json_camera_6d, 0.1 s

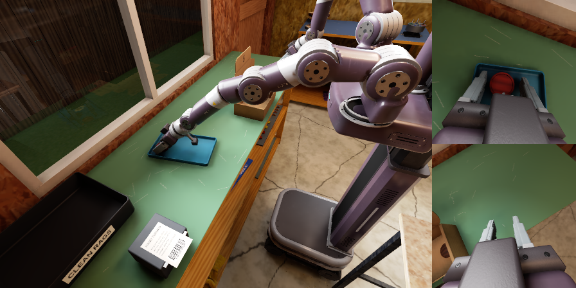R 389 -478 1229, -38 24 89, 76 -47 45, 39. L -236 1 925, -64 40 65, 28 -66 69, 72. Base. Camera 648, -4 -73 -68
{"right": {"position": [0.389, -0.478, 1.229], "rotation": [-0.525, -0.851, 0.003, 0.760, -0.467, 0.452], "gripper": 0.039}, "left": {"position": [-0.236, 0.001, 0.925], "rotation": [-0.711, -0.630, -0.313, 0.282, -0.663, 0.693], "gripper": 0.072}, "base": [0.000, 0.000, 0.000]}

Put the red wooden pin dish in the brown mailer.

{"right": {"position": [0.389, -0.478, 1.229], "rotation": [-0.524, -0.851, 0.003, 0.760, -0.467, 0.452], "gripper": 0.039}, "left": {"position": [-0.236, 0.001, 0.925], "rotation": [-0.712, -0.630, -0.312, 0.282, -0.663, 0.694], "gripper": 0.032}, "base": [0.000, 0.000, 0.000]}
